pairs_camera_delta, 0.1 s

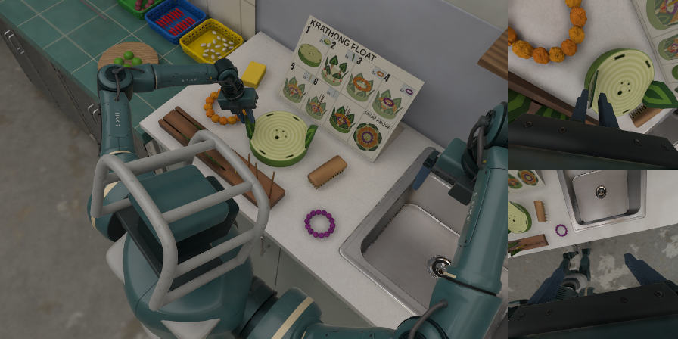R 330 57 724, 0 51 86, 75 57 -34, 110. L -21 -161 1375, 29 53 80, 94 0 -34, 19. Base. Camera 2109, 0 -51 -86

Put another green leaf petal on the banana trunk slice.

R: position x=+0 y=+0 z=+0 | L: position x=-15 y=-20 z=-38 rotation rx=-0.5 ry=-0.3 rz=-0.4 grip=+11 | base forward=+0 left=+0 turn_left=+0.0
